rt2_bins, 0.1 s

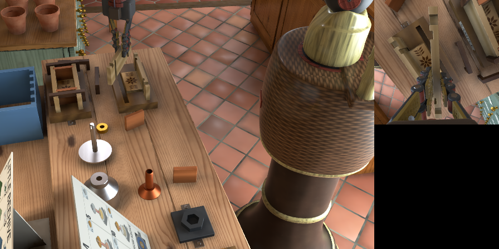R 663 -106 154, 0 0 -100, 99 -11 0, 13. Base. Camera 362 1116 941, 4 -75 -66, -99 -10 5

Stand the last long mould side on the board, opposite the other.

0 130 130 123 129 128 143 254 128 128 128
